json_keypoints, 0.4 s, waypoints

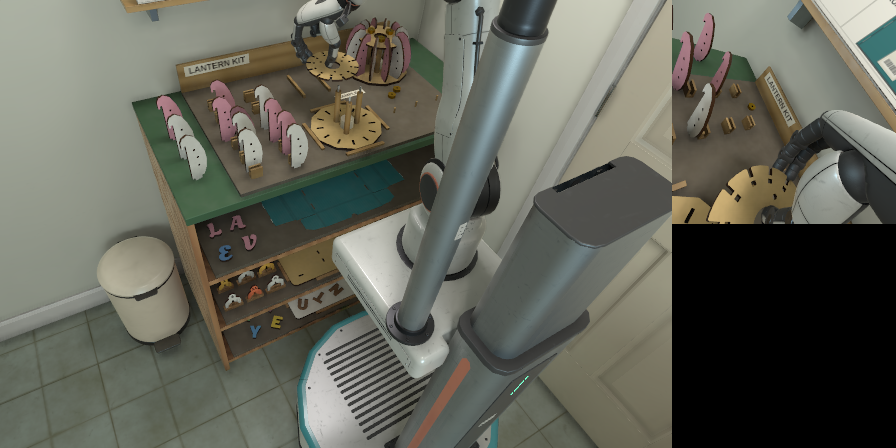R 694 -47 1030, 10 -12 -99, 83 56 2, 45, tips 22 31 176, 33 97 178, 9 96 178, -15 61 80, -31 59 72. Base. Camera -336 526 1699, 55 -37 -75, -49 -87 7
{"arm": {"points": [682.5, -32.6, 1148.2, 667.3, -64.7, 1029.1, 721.0, -28.7, 1030.0], "thumb": [21.6, 30.5, 176.3], "index": [33.2, 96.6, 178.1], "middle": [9.3, 96.3, 177.7], "ring": [-14.8, 61.0, 79.6], "little": [-31.3, 59.5, 72.4]}, "base": [0.0, 0.0, 0.000]}

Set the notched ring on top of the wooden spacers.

{"arm": {"points": [608.1, -43.1, 1151.2, 592.9, -68.8, 1032.3, 638.5, -49.0, 1032.6], "thumb": [22.4, 46.2, 173.4], "index": [32.3, 88.8, 176.5], "middle": [9.0, 89.2, 175.6], "ring": [-15.1, 61.5, 79.2], "little": [-30.6, 59.4, 72.4]}, "base": [0.1, -0.1, 0.000]}
